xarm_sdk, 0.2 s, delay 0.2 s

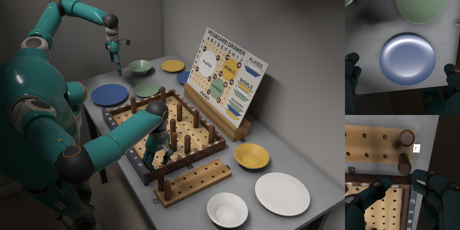R 387 -382 140, -1 0 -100, -95 -30 1, 31, tips 0 -25 146, 12 24 147, -12 24 147. L 374 316 166, 0 0 -100, 0 -100 0, 126, tips 0 75 145, 12 -74 147, -12 -74 147. Base. Camera 199 -1130 974, 24 74 -62, 95 -32 -2
right.set_servo_cartesian([387.4, -381.9, 140.2, 179.4, 0.3, -72.5])
right.set_gripper_position(212)
right.move_thumb(0.0, -24.5, 145.5)
right.move_index(11.5, 24.1, 146.6)
right.move_middle(-11.5, 23.8, 146.8)
left.set_servo_cartesian([374.2, 315.8, 166.1, -179.9, -0.1, 0.1])
left.set_gripper_position(850)
left.move_thumb(0.0, 75.1, 145.4)
left.move_index(11.5, -74.0, 146.6)
left.move_middle(-11.5, -74.0, 146.6)
base.move(0.0, 0.0, 0.0)

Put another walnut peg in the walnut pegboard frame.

right.set_servo_cartesian([385.3, -395.7, 112.1, 179.3, 0.2, -72.0])
right.set_gripper_position(211)
right.move_thumb(0.0, -24.6, 145.5)
right.move_index(11.5, 24.9, 146.6)
right.move_middle(-11.5, 23.9, 146.8)
left.set_servo_cartesian([374.2, 315.8, 165.9, -179.9, -0.1, 0.1])
base.move(0.1, -0.1, 0.0)
